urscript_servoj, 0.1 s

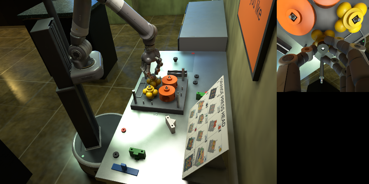R joints 23 17 0 119 -13 51 125, 476 -174 140, 0 0 -100, -95 -32 0, 29, tips 0 -26 176, 30 11 174, 0 26 178, -30 10 174. Torso joints 730. Base. Camera 295 -1213 863, 5 77 -63, 97 -18 -14
servoj([0.4012, 0.2973, 0.0051, 2.0831, -0.2336, 0.8882, 2.1847])
rq_move(206)
set_thumb([0.000, -0.026, 0.176])
set_index([0.030, 0.011, 0.174])
set_middle([0.000, 0.026, 0.178])
set_ring([-0.030, 0.010, 0.174])
set_torso([0.730])
set_base([0.000, 0.000, 0.0000])

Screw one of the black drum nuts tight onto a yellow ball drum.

servoj([0.4029, 0.2967, 0.0012, 2.0842, -0.2353, 0.8868, 2.1897])
rq_move(188)
set_thumb([0.000, -0.033, 0.175])
set_index([0.030, 0.027, 0.177])
set_middle([0.000, 0.036, 0.178])
set_ring([-0.030, 0.026, 0.177])
